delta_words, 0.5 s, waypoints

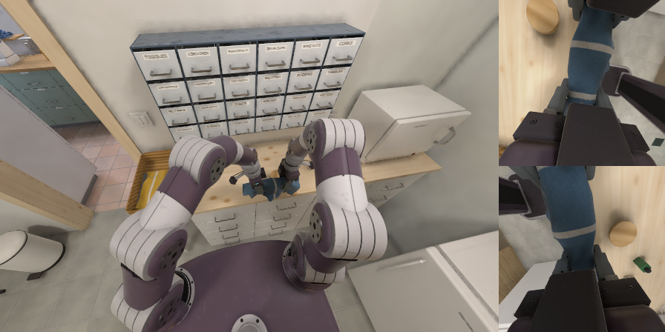R 162 659 425, -7 100 -2, -19 0 98, 44. L 43 658 401, 23 97 4, 20 -1 -98, 48. Base. Head -11 52. Camera 829, 0 78 62, 100 0 0

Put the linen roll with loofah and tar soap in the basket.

R left 1 away 1 tipaway 0 close 3 L left 1 tipaway 0 close 4 B506508530
